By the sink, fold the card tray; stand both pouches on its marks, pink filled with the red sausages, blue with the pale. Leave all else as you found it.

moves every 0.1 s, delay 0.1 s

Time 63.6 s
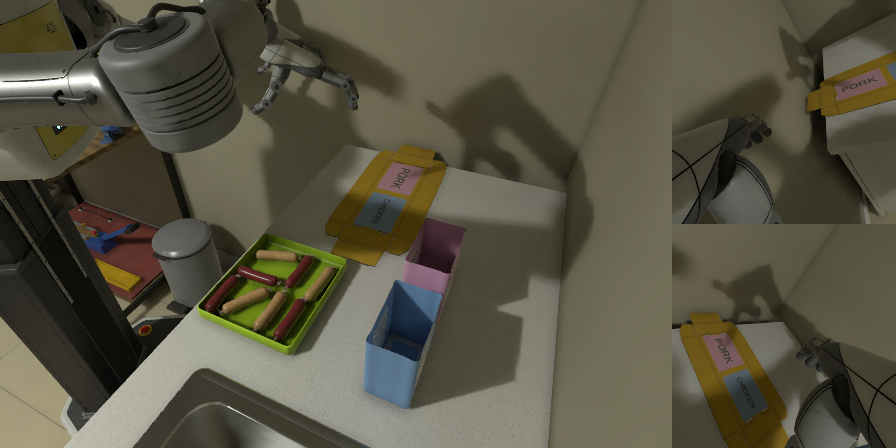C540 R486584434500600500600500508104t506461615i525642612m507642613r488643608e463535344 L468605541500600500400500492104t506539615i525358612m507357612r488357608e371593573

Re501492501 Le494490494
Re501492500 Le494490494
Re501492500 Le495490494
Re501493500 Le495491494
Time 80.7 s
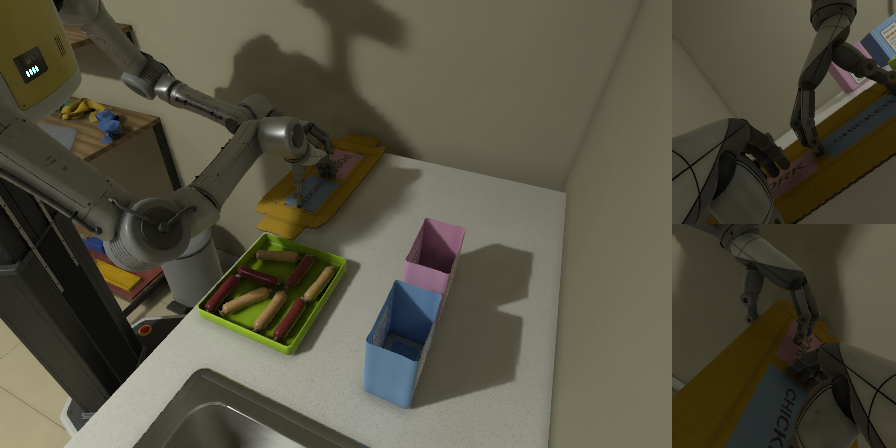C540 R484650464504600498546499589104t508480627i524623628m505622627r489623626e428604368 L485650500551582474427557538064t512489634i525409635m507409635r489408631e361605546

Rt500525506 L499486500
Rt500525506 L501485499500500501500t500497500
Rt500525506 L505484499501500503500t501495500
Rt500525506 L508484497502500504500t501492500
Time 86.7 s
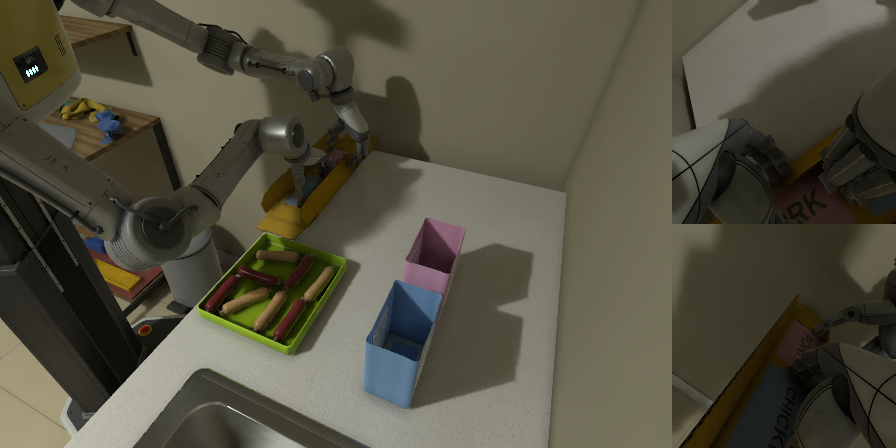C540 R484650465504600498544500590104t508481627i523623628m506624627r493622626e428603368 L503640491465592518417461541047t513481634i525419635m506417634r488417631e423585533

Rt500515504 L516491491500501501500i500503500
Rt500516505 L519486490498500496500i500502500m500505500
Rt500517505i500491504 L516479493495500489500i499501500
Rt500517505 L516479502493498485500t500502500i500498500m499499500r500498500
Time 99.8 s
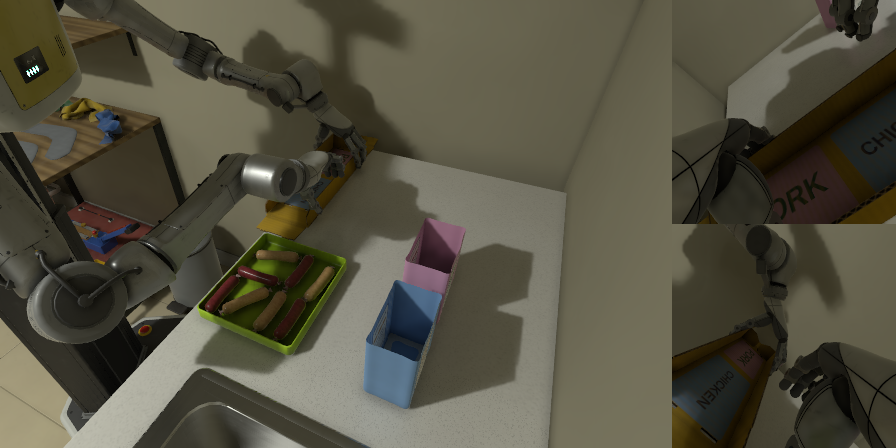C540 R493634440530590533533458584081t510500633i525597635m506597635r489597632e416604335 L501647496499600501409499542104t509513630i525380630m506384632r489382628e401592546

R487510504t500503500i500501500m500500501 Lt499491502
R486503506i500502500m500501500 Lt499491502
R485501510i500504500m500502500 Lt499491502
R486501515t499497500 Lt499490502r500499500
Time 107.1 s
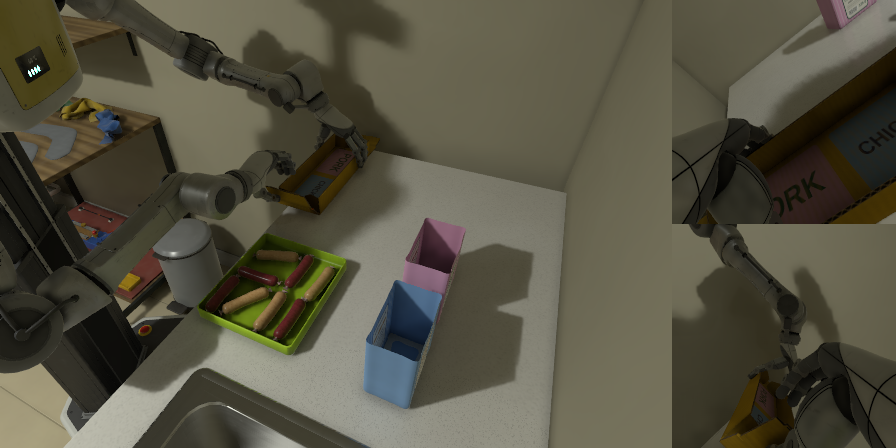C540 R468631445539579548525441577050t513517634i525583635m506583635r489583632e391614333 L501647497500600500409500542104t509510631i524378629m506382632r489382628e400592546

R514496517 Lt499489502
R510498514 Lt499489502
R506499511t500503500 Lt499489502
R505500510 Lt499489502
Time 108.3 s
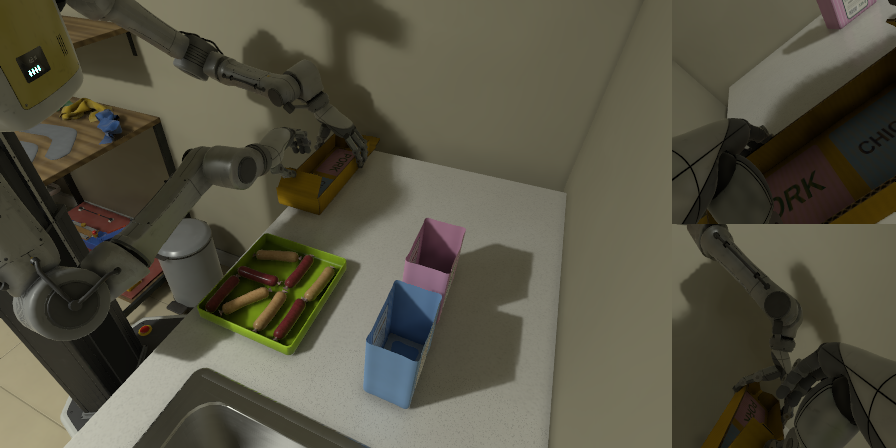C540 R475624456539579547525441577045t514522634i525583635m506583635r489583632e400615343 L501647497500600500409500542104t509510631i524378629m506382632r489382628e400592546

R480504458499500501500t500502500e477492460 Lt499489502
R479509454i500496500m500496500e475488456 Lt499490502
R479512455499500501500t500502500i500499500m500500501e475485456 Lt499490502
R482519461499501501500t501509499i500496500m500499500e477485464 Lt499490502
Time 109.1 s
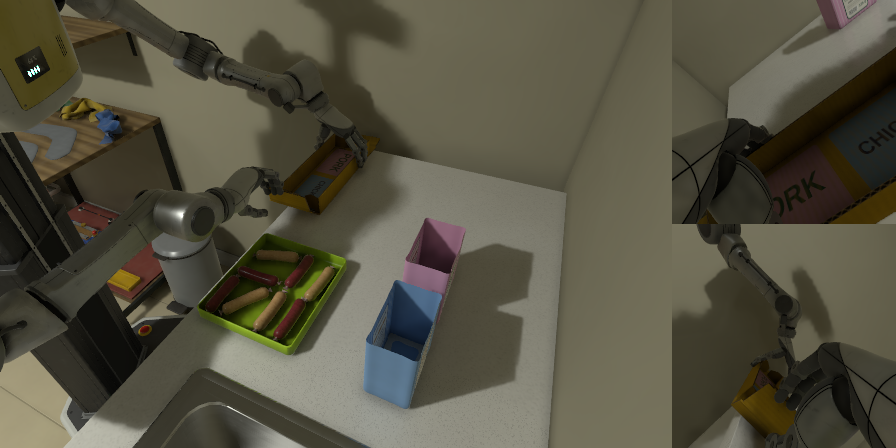C540 R462633427538581545527444578035t515526634i525577635m506578635r489579632e383608317 L501647497500600500409500542104t509510631i524378629m506382632r489382628e400592546

Re500501502 Lt499490502
R500501500 Lt499490502
R500500500 Lt499490502
R500500501 Lt499490502
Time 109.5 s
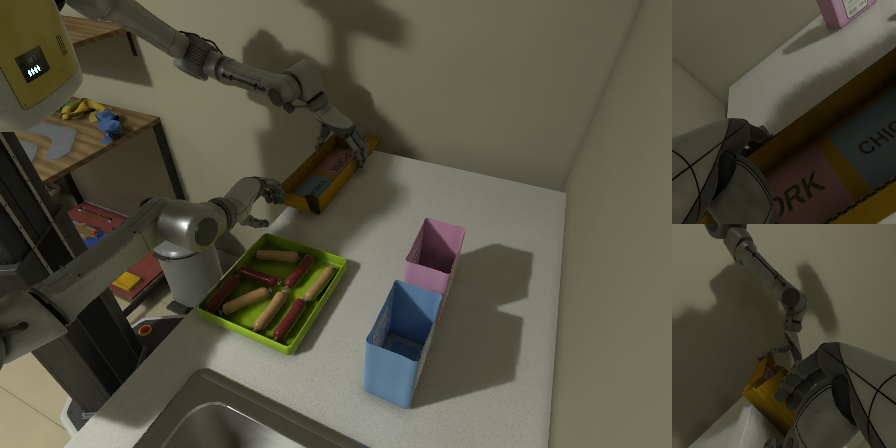C540 R462638427537582544527445579039t514523634i525578635m506578635r489579632e382608318 L501647497500600500409500542104t509511631i524378629m506382632r489382628e400592546

R504497510501500499500 Lt499490502
R509496519 Lt499490502
R512494525502500499500 Lt499490502
R513493527 Lt499490502
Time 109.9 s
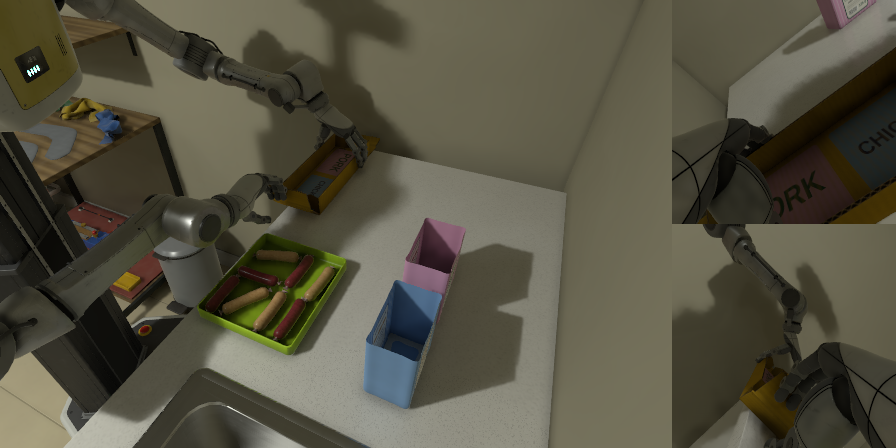C540 R464637431538581545527444578039t514523634i525578635m506578635r489579632e384610321 L501647497500600500409500542104t509511631i524378629m506382632r489382628e400592546

R513493528 Lt499490502
R514494527 Lt499490502
R513500526 Lt499490502
R513505525499500500500 Lt499490502
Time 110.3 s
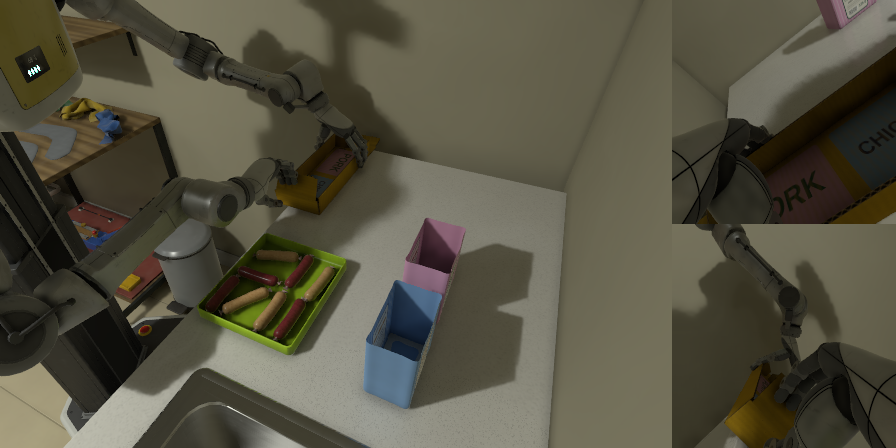C540 R469635442538580546526443578038t514523634i525577635m506578635r489579632e390614332 L501647497500600500409500542104t509511631i524378629m506382632r489382628e400592546

R510510520494501503500i500502501 Lt499490502
R507512514488502506500t500501500i500501501m500499500r499499500 Lt499490502
R503510508485503507500t500504500i500499500 Lt499490502
R502507504483504508500t501510499i500495499m500497499r500498500 Lt499490502
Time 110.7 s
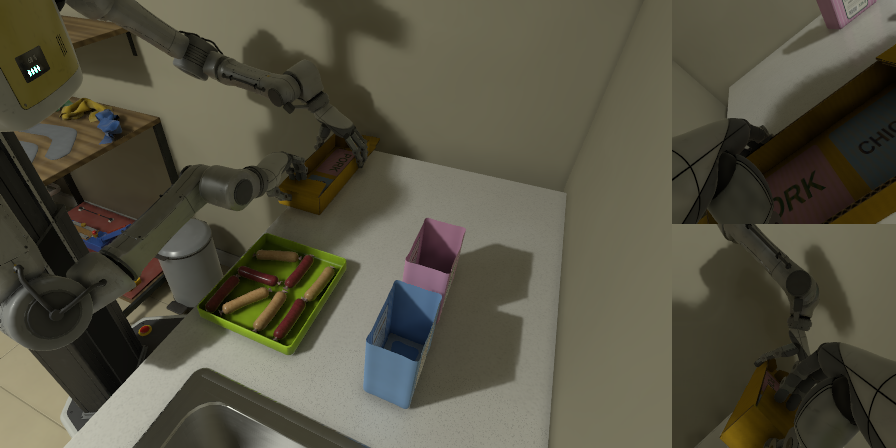C540 R473638451535585539529451582038t514523634i525578636m506578635r489578632e396616343 L501647497500600500409500542104t509511631i524378629m506382632r489382628e400592546

R501506503483504508500t500506499i500496499r500495500 Lt499490502
R501507503482503509500t500504499m500499500 Lt499490502
R501507503482503509500t500505499i500496500m500499500r500495500 Lt499489502
R502508502482503509500t500504499 Lt499489503
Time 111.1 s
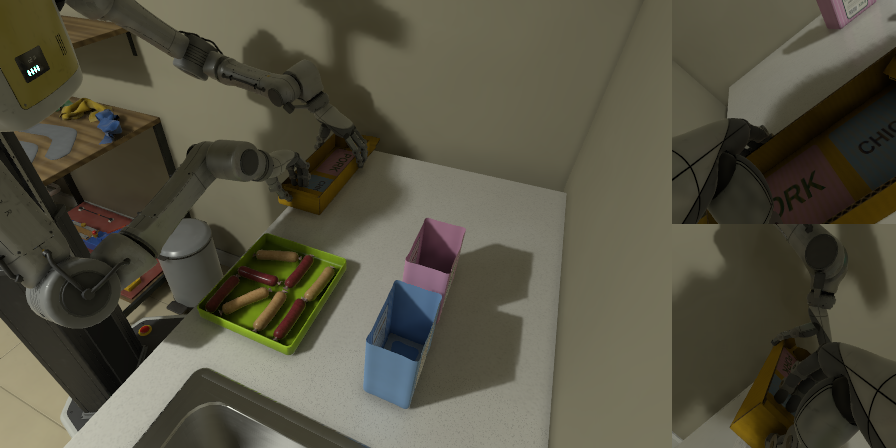C540 R473641452526595515538475589031t515528633i525575635m506575635r488574632e403616351 L501647497500600500409500542104t509511631i524378629m506382632r489381628e400592546

R501509502483503508500t500504499i500498500 Lt499488503
R501508501484503508500t500504500 Lt499487503i500512505m500504501
R500506499489502505500t500504500m500499500 Lt499486503
R499504497t500505499i500498500r500499500 Lt499486503
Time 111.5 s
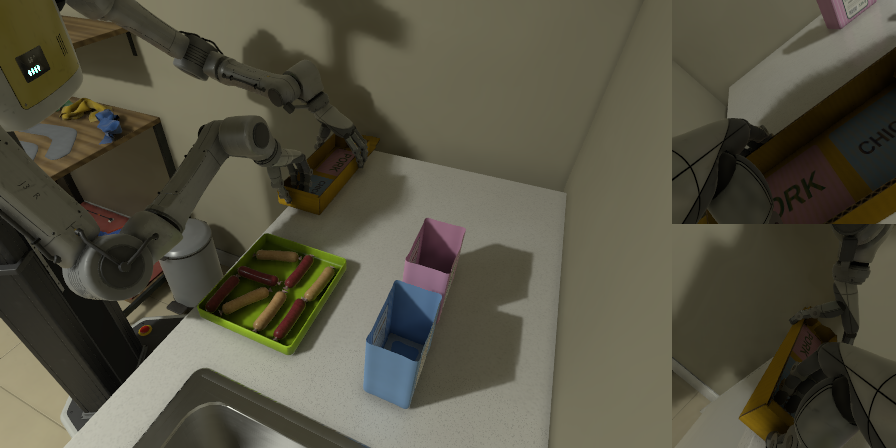C540 R473644452515598491543502590029t515529633i525573635m506574635r489571632e413613361 L501647497500600500409500542104t509513630i524377629m506382632r489381628e400592546

R498502495502500499500t500505499i500497500m500498500 Lt499487503
R497501494506499497500t499504499i500496500m500498500r500498500 Lt499488503
R497500493511498495500t499503500 Lt499488502
R497500493514497493500t500503500i500495499m500498500 Lt499488502m500503500
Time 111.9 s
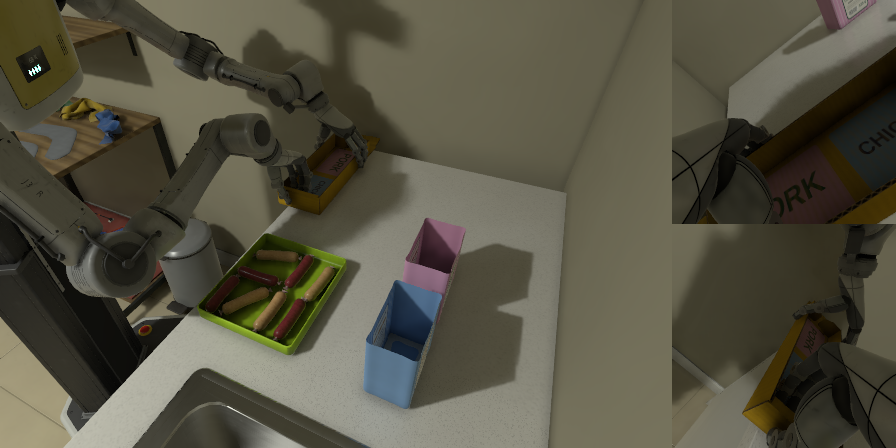C540 R473645451515598490544502590024t516533633i525574635m506573635r489570632e412613360 L501647497500600500409500542104t509513630i524377629m506383632r489382628e400592546

R497499493514497493500t500503500i499494499m500497500r500498499 Lt499488502i501512504
R498499494511498495500t500504499 Lt499488503i501512505
R498499496506499497500t500504499i499493498m500496499 Lt499486503i500513505m500504501
Rt500505499i500492498m500496499 Lt499483503i500515505m500505501
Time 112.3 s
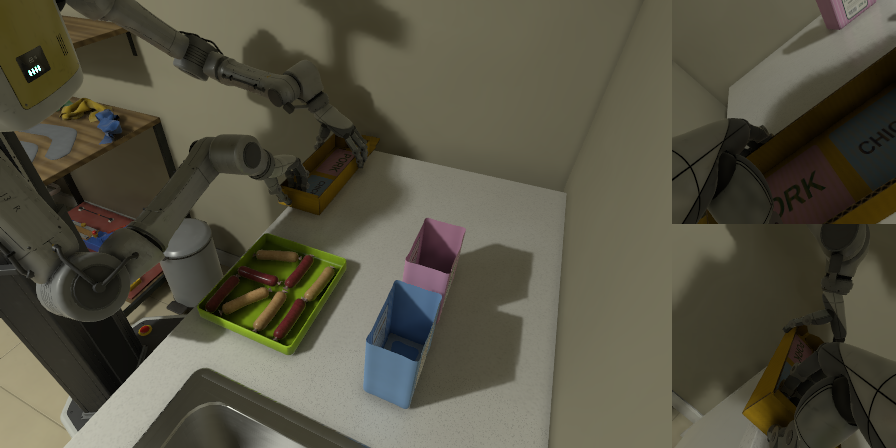C540 R472644450523597508540483590020t516536633i525573636m506572635r489569631e404616352 L501647497500600500409500542104t509511630i524377629m506382632r489382628e400592546

Rt500506499i500492498m500495499 Lt499483503
Rt500507498i499492498 Lt499484503i500514505
Rt500508497i499491498m500495498r500498500 Lt499484503
Rt500509497i499491498 Lt499484503
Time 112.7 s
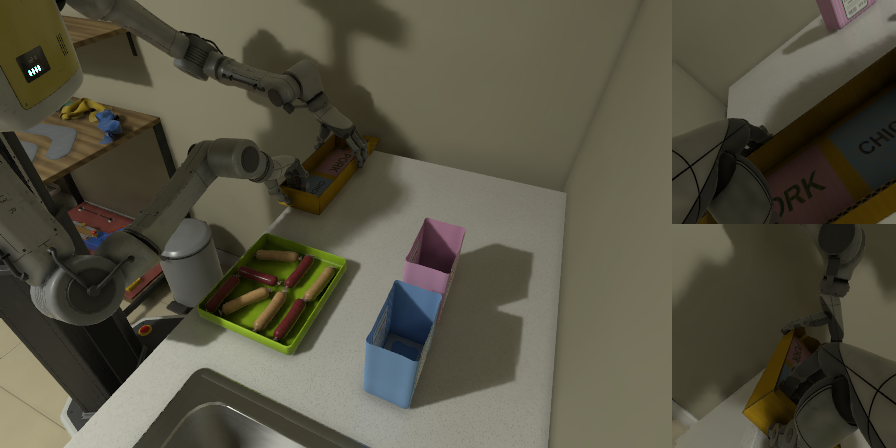C540 R472644449524597510540481590017t517538633i525571635m506570635r489569631e403616351 L501647497500600500409500542104t509511630i524378629m506383632r489382628e400592546

R500499499t500509497i499491498m500495498r500497499 Lt499484503
Rt500510497i499491498r500497499 Lt499484503
Rt500512496m500496499 Lt499484503
Rt500513495i499491497m500496499 Lt499485503
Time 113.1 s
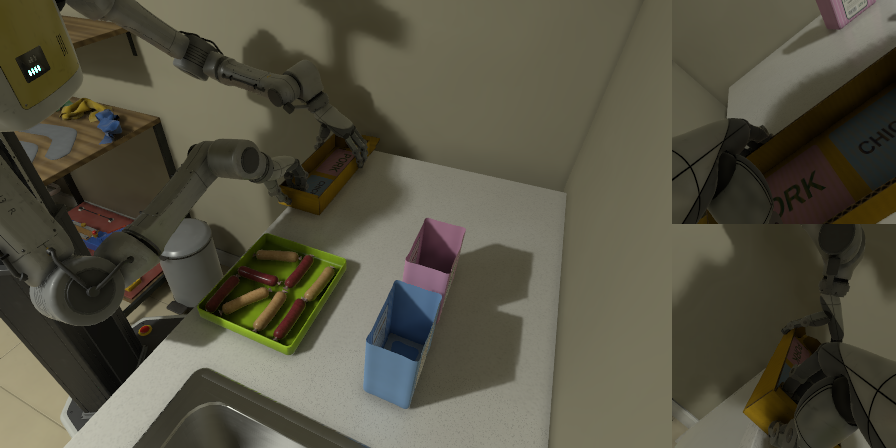C540 R472645449524597510540481590012t517539632i525567635m506567634r489566631e403616351 L501647497500600500409500542104t509511630i524378629m506382632r489382628e400592546

Rt500515495i499491497m500496499 Lt499485503
Rt500515495i499491497m500496499r500498500 Lt499485503
Rt500516494i499491497m500496499 Lt499485503m500504501
Rt500518493i499491497m500496499r500497499 Lt499485503
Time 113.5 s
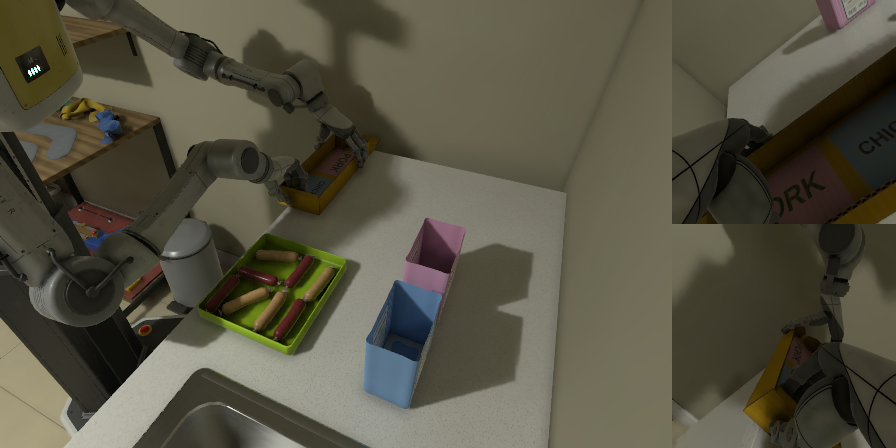C540 R472645449524597510540481590008t517541632i525565634m506565634r489565631e403616351 L501647497500600500409500543104t509511630i524378629m506383632r489382628e400592546

Rt500519493i499490497m500495499r500497499 Lt499485503i501513505
Rt500520492r500497499 Lt499486503
Rt501521491i498490496m500495498 Lt499486503
Rt501523490i498489496r500497499 Lt499486503
R498498497t501524490m499494498 L495511494t499486503
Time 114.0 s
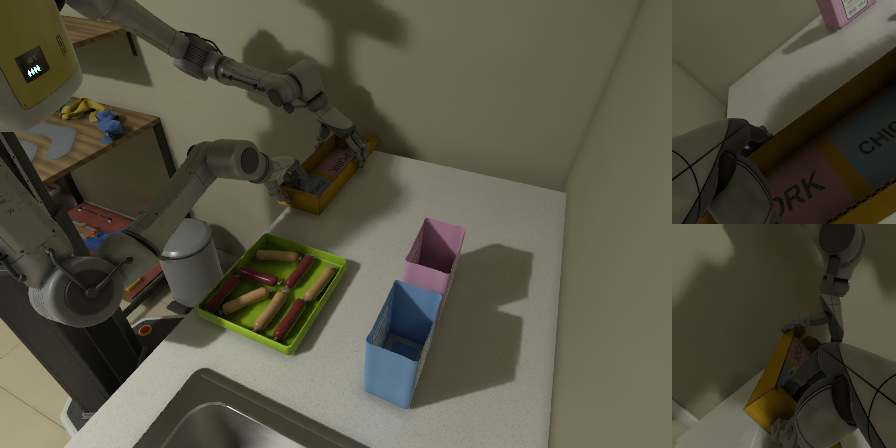C540 R472645449524597510540481590004t517542632i524562634m507563634r489564630e403616351 L501647497500600500409500542104t509511630i524378629m506382632r489382628e400592546

R494498489t501525489i499488496 L491511486t499487503i500513505
R491498482t501526488i498486495m499493497r500496499 L486511479t499487503
R489498478t501527487i498484494m500491496 L484511475t499487503
R488498477501499500500t501527487 L483511475t499487503i501512505
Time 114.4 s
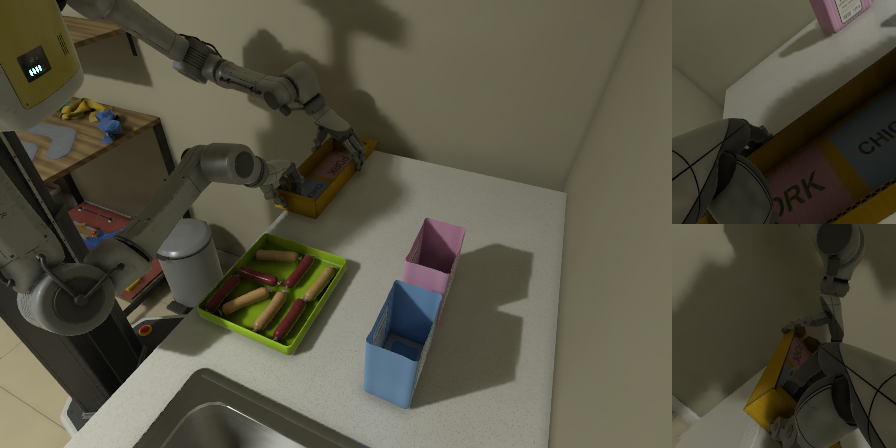C540 R470645444524597510539481590004t517543632i525562635m506563635r489564631e401616347 L499647492500600500410500543104t509512630i523377629m506382632r489382628e399594545

R489499477t501527487i498485494m500492497 L484511475500499500500t499487503
R490499477t501528487r500496499 L484511476t499487503
R489499478t501528487 L484511476t499487503m500503501
R489499478t501528487r500495498 L484511476t499488503
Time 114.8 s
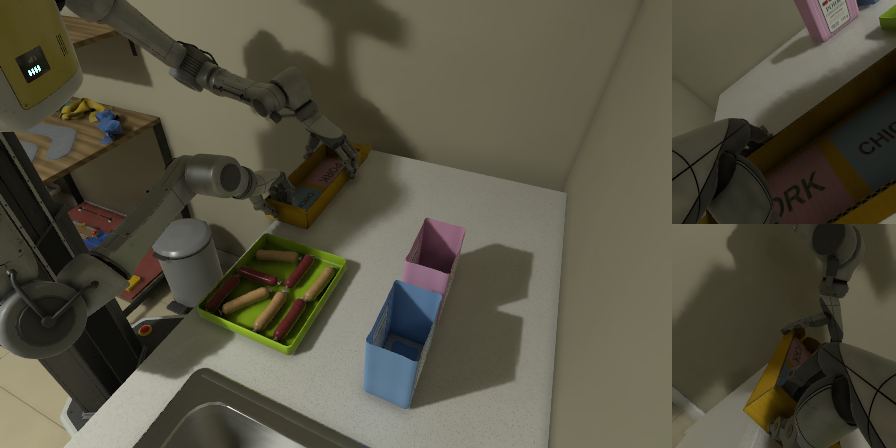C540 R465644434524596511538480590004t517543632i526562635m507563635r489563631e396614337 L494647483500600500409500542104t509512630i524377629m506383632r489382628e398598541

R489499478t501527487 L484511475t499488503
R489499479t501528487 L485511476t499488502
R490499480t501528487 L485511477t499488502i501512504
R493499485t501528487 L488511483t499489502r499500500
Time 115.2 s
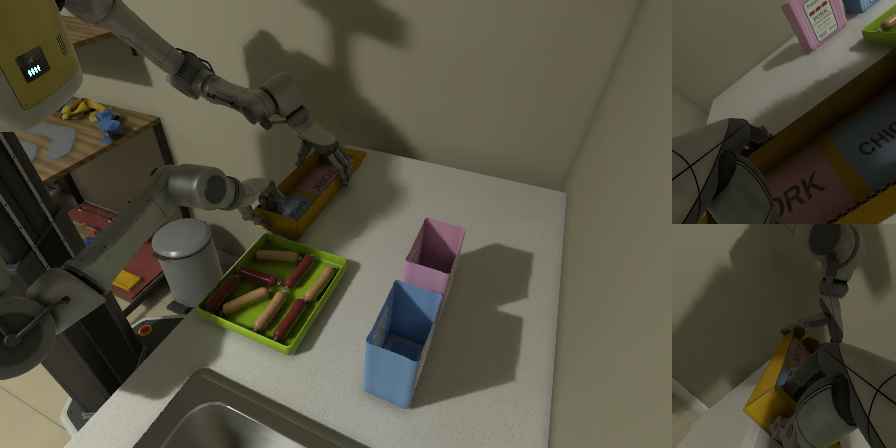C540 R461644427524596511538480590004t517542633i525562635m507562635r488563631e390612329 L490647475500600500409500542104t509513630i524377629m506383632r489382628e396602537

R497499493t501528487 L492511491t499489503
R499499498500500500500t500528487 L495511496t499485503i500513505m500504500r500501500
R500499500t500528487 Lt499483503i500514505m500505500
Rt500528487 Lt499483503
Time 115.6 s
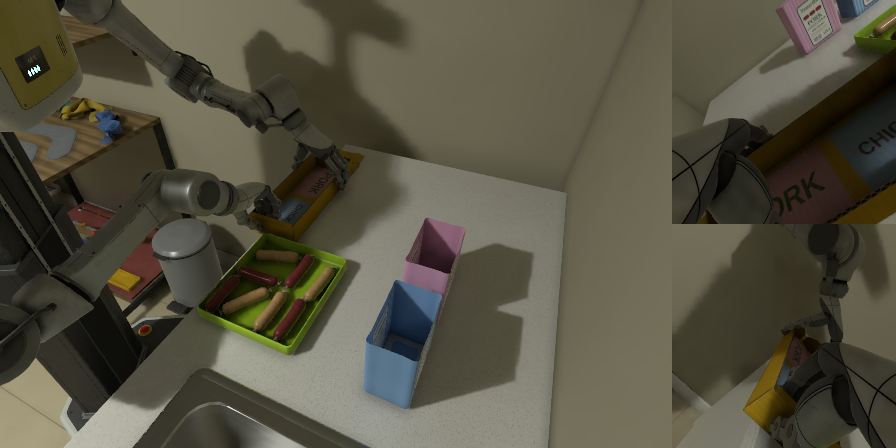C540 R459644423524596511538480590004t517543633i525562635m507562635r488563631e388611325 L488647471500600500409500542104t509511630i524378629m506382632r489382627e396604535

Rt500528486 L497510497t499492502i500507503m500503501
Rt500528486 L497508497t500501500i500501500m500500501r499500500
Rt500528487 L498507496t500501500i501500500m500499500r500499500
Rt500528487 L499505496500501499500t500501499i501500500r500499499
Rt500528486 L500495496t500501499i501500500m500499499r500499499
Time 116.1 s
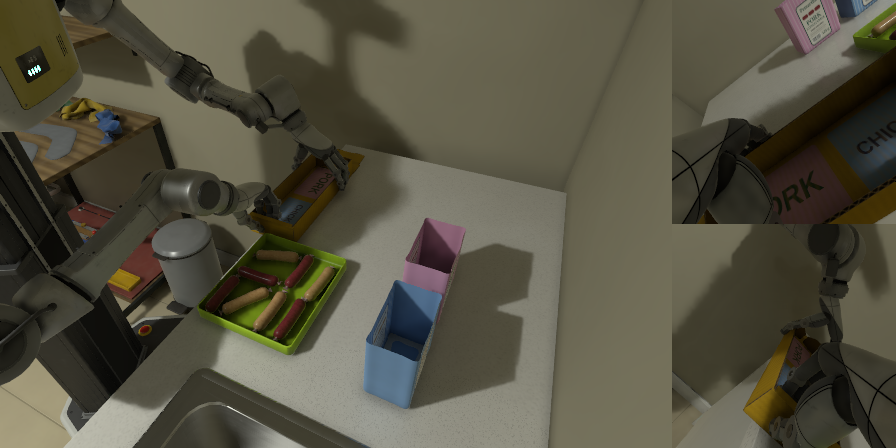C540 R459644422524596511538481590004t517542633i525562635m507562635r488563631e388611325 L488647470499600500409499542104t508514630i523375627m506381632r488380627e396604534

Rt500528486 L499481497499501498500t500501499m500499499r500498499
Rt500528486 L498468500500500498500t499506498i500496496m500495496r500495497
Rt500528487 L495463503501500501500t498511497i500492493m500490493r500491494
Rt500527487 L491467504503500506500t499510497i501493495r500492495
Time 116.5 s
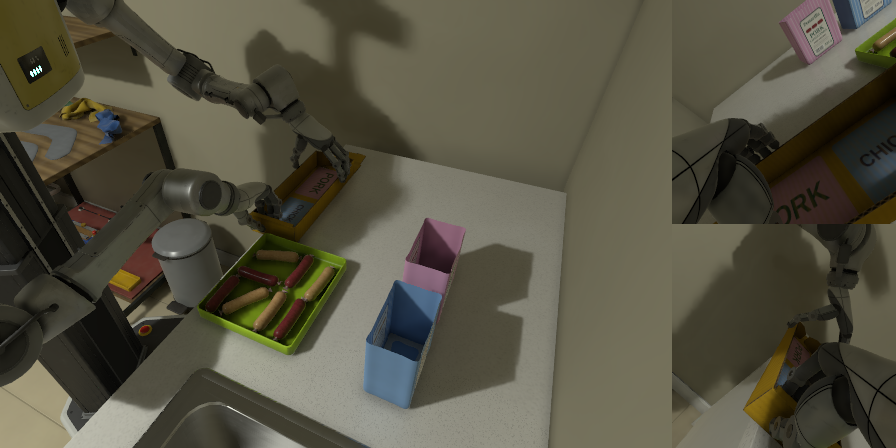C540 R460644423524596511538480590003t517543632i525562635m507562635r488563631e388611325 L488639470501600500410501543104t508518628i524373625m506377629r488377625e397602536

Rt499524489i497487495r501496499 L488478506506500512500t499508498i501497499
Rt498518492i498490496m500495497r501497499 L487485508508500516500t499505498i501501501m501498499
Rt498518492 L487488508509500518500i500502502r501499499
Rt498518492m499495498 L486490508509500518500
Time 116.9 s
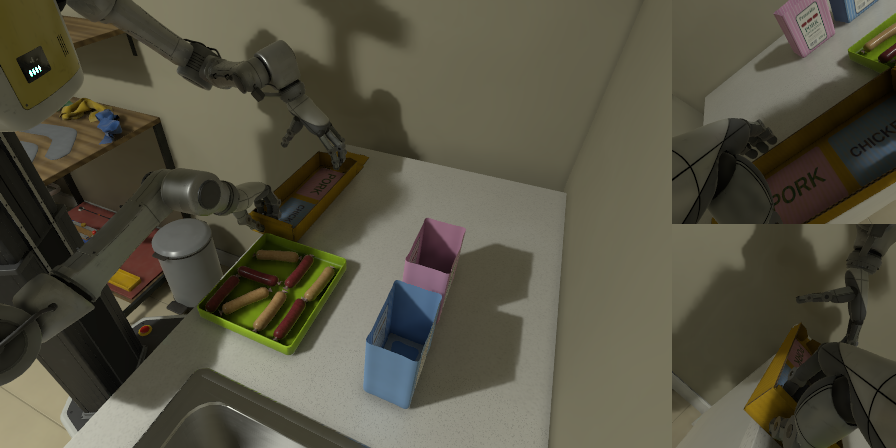C540 R459644423524596511538480590004t517543633i525563635m507562635r489563631e388611325 L483631472487599507411485542104t507525627i525368622m506370624r488370621e404596539

Rt497519492 L485494508509500518500
Rt497519492 L488507507507500514500
Rt497518493 L493526504503500508500
Rt497519493 L497536502501500503500
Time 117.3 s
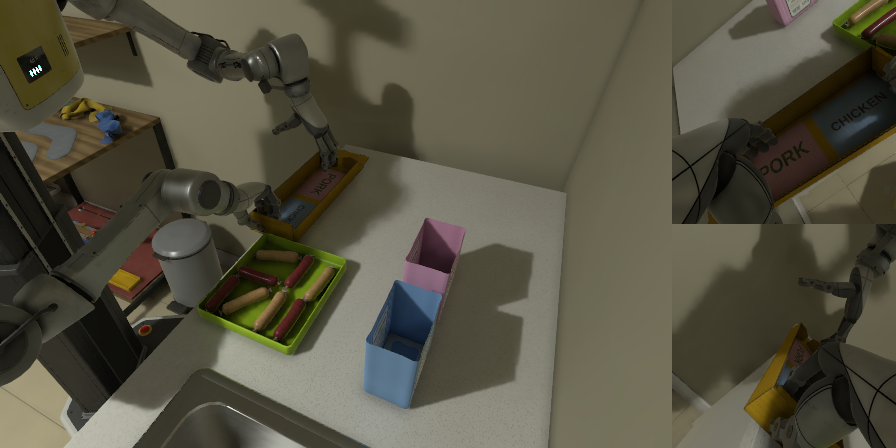C540 R459644423524596511538480590004t517542632i525563635m506563635r489563631e387611325 L477629476464592517417460539104t506529624i525370623m507370624r489369620e412591538

Rt497519492 L497534501
Rt497519492 L497526501
Rt497519492 L496520501
Rt497519492 L496515501
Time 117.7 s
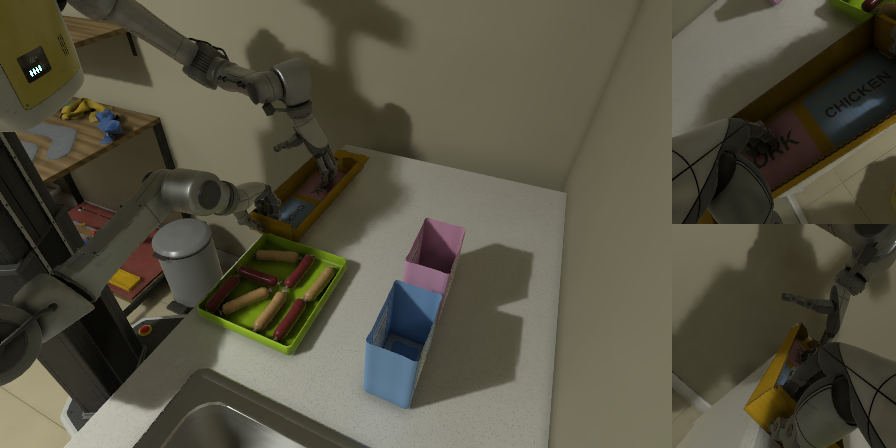C540 R459644423524596511538480590004t517543633i525563635m506563635r489563631e387611325 L476642477462591518418458539104t506529624i525370623m507371623r489369620e409595536

Rt497522490i498487495m500493497 Lm500497500
Rt498524488i497485494m500492496 Lm500496500
Rt499527487i497484494m500491496r500496499 Li501499499
Rt498527487 Li501498499m500495500
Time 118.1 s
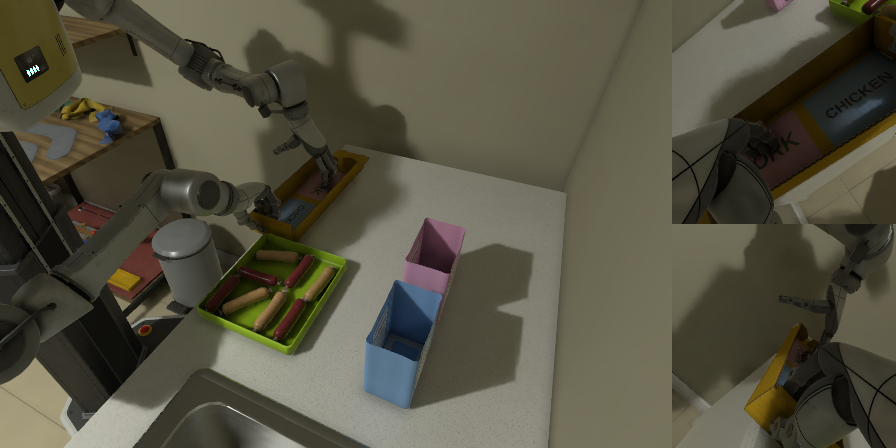C540 R459644423524596511538480590004t517543632i524563635m506563635r489563631e388611325 L476643476467593516416463540104t506529624i524371624m506373624r489369620e407596537

R500498500499501503500t498527487i498483493 Lm500494500
R501497501498503508500t498527487r500495498 Lm500493500
R501496501498505513500t497522490i498486495m500492497r500496499 Li501497499m500492500
R501495501497506516500t496519492i498489496m500494497r500497499 Lm500491500
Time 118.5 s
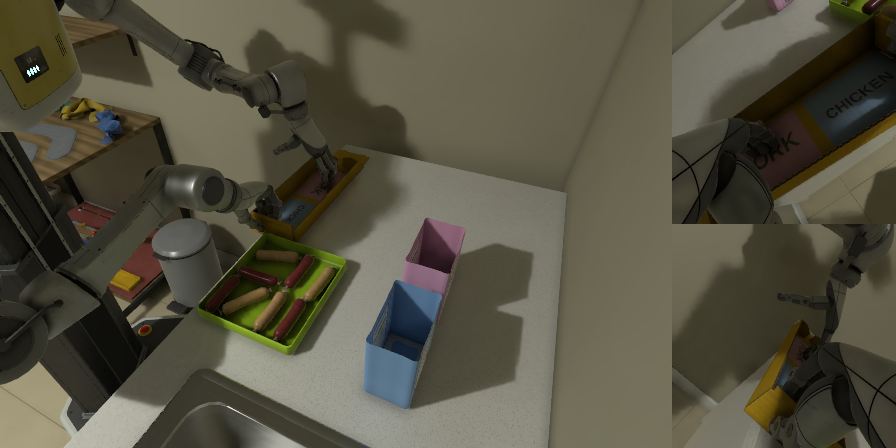C540 R459644423517598508542485590004t517543633i525562635m506562635r489563631e390611326 L476644476467593516416464540104t506529624i525372624m507373624r489369620e406596537

R501494501497506518500t498510497i499494498m500497499r500498500 Li501496499m500490500
R501493500496507519500t500501500i501500500m499500500r500499500
R501493500496507519500t500501500r500500499 L496511501m499489499
R501494500496507519500t500500499i500500499m500499499r500499499 L497511501503500507500i501496498m499488499
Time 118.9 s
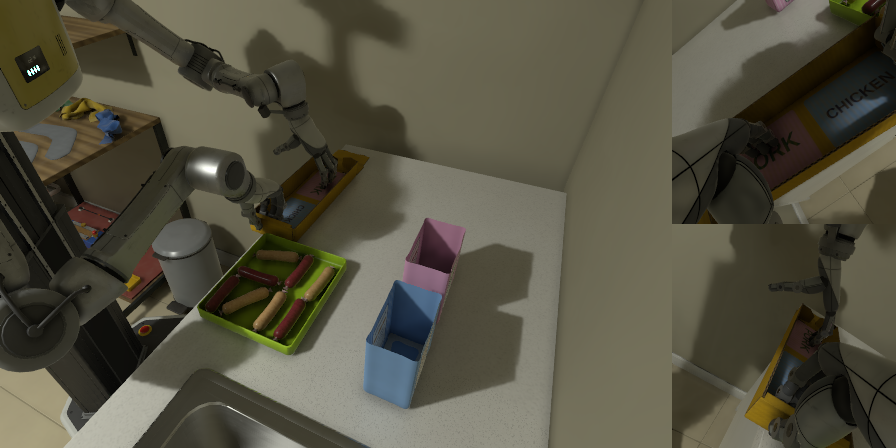C540 R459643423493600503552501586007t517542633i525564636m506565636r489565632e400610329 L476643477467593516416464540104t506529624i525371624m507373624r489369620e406596537

R502495500496508518500t500501499i499499499 Li501496498
R503495500494509517500i499499500 L497511501m499487499
R502495501492510516500t500498500i500503500m500500499r500499499e519499518 Li500501500m499486498
R502495501492511515500t499493500i500506500m500502498r500500498 Li499503501m499485498
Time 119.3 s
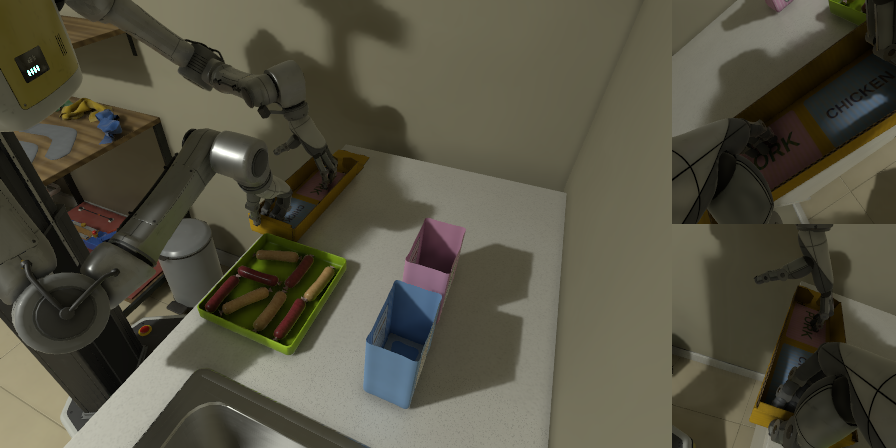C540 R459641423468595498558521578009t517541633i525564636m506567636r489569632e409608334 L476644476468593516416464540104t506529624i526367622m507374624r489369620e406596537

R503495502492512514500t499494500i500504500m500500498r500498498 Lm499484497
R503496501491512514500t499493500i500504500m500503498r500499498
R503495502492513513500t499496501m500503499 Lm499484497
R503495502493515511500t499496501i500502500m500503500 Lm499484497
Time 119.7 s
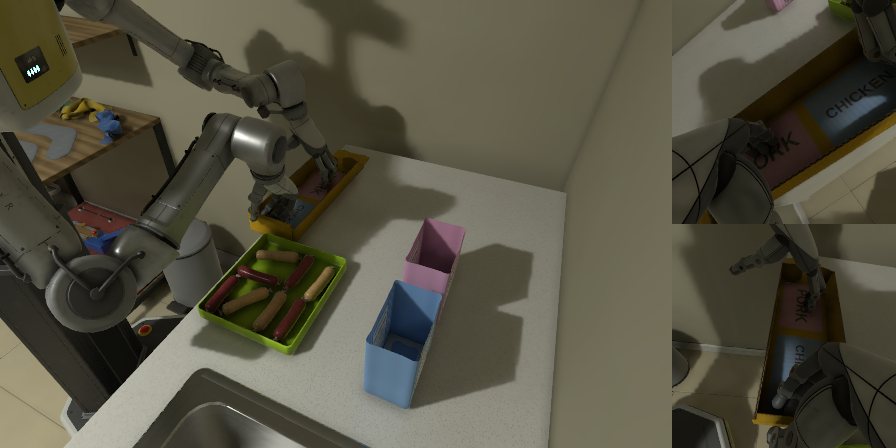C540 R459639424449586495564542564021t516533633i525570635m506570634r489575632e416607342 L476644477468593517416464540104t506529624i525370623m507373624r489369620e406596537

R503497503494517508500t500499501m500500501r499494498
R504499503495518504500r499492498 Lm499483497
R503499502495517501500r499491498
R502500501496514499500r500491498 Lm498483496
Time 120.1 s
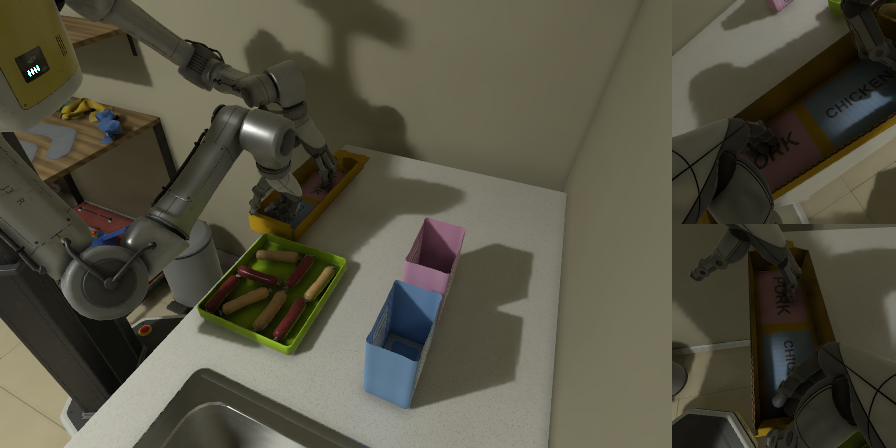C540 R460637426441581502573552545024t515531634i525571635m506571635r489575632e418608348 L476643477468593517416464540104t506529624i525370623m507373624r489369620e406596537

R501503500497510499500t500499500r500491498
R500507498498505499500r500491498
R499510497498503499500r499491498 Lm498483496
R499510497497502498500
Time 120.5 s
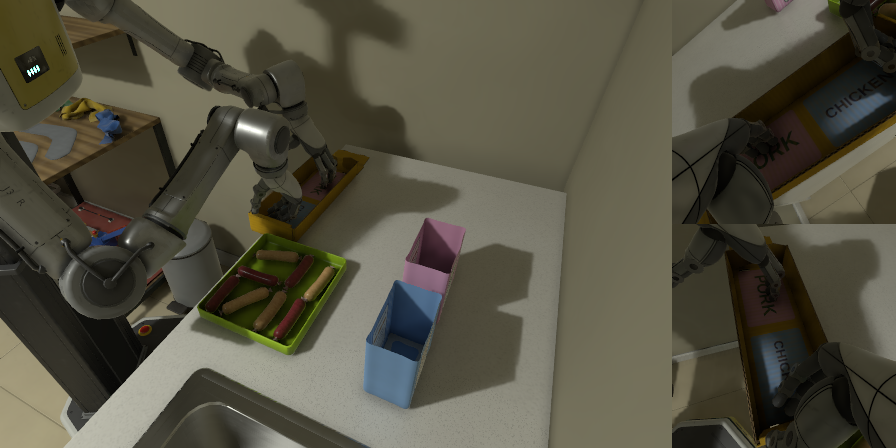C540 R461638427443582507578552535025t515530634i525571635m506571635r489571631e416609349 L476643477468593516416464540104t506529624i525370623m507372624r489369620e406596537

R498511496497503497500t500501500
R498512496497503496500 Lm498483496
R498512495r499498500
R498512495498502499500t501510498i500497499m500499500r499501501 Lm498483496
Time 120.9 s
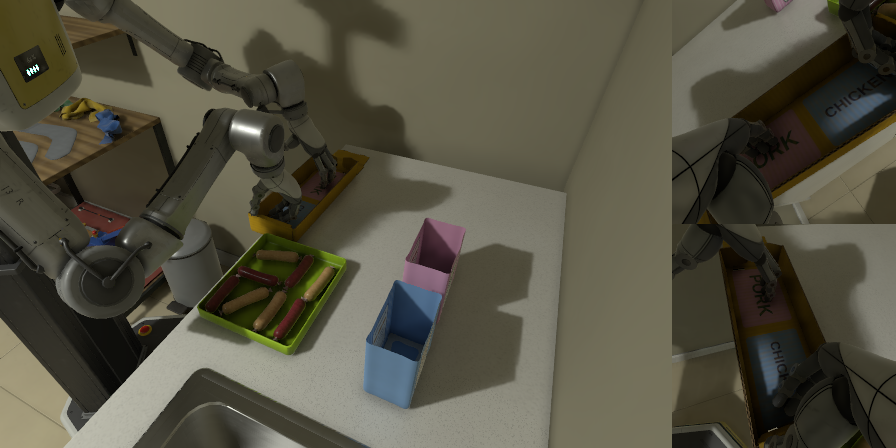C540 R461640428448585505582548531030t514524635i525571635m506571635r489569630e415610349 L476644477468593516416464540104t506529624i525370623m507371623r489369620e406596537

R497511495t501512498i500496499
Rt501513498
Rt501512498
Rt501512498r500499500
Rt501512499
R498512496t501511499r499499500
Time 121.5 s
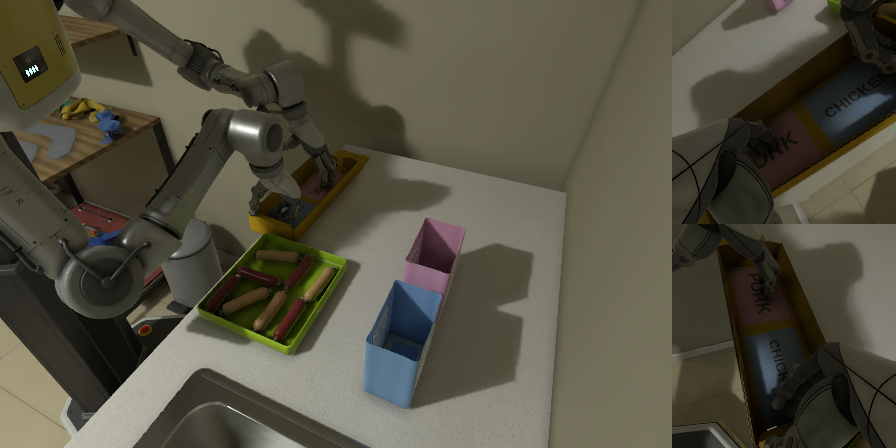C540 R461640427448585505582549530027t514525634i525567634m506570635r490572631e415610349 L476644477468593516416464540104t506529624i525370623m506371623r489369620e406596537

R499514496t501511499r499499500
R498515496t501512498
Rt501513498
Rt502515498r499499500
